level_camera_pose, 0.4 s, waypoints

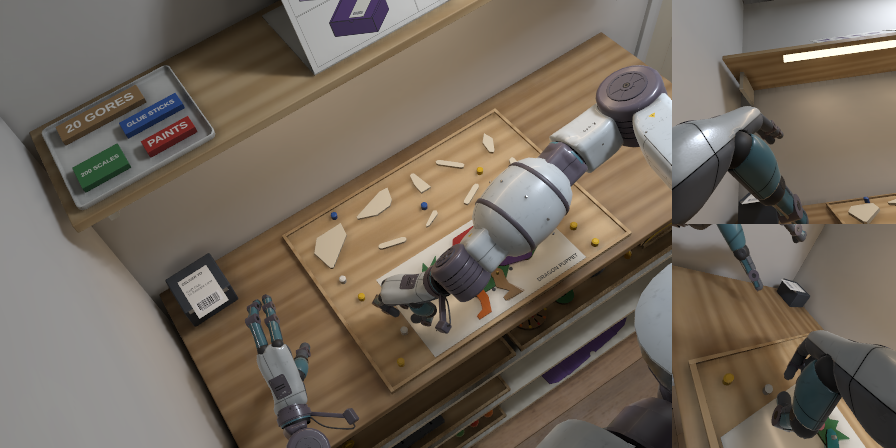R -61 1355 648, 0 100 0, -92 0 40, 12, tips 24 35 133, 26 80 135, 8 54 92. L -298 1232 583, -9 40 91, 42 85 -33, 119, tips 22 14 152, 30 -130 154, 6 -130 154. Base. Camera 1402, -13 83 55, 99 16 0
R485839412500600500408500540012t500500500i500500500m500500500 L425808396491540591542585467119t500500500i500500500m500500500 B500500500

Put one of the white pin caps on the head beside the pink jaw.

R484839411499600500408499540010t500502499i500500501
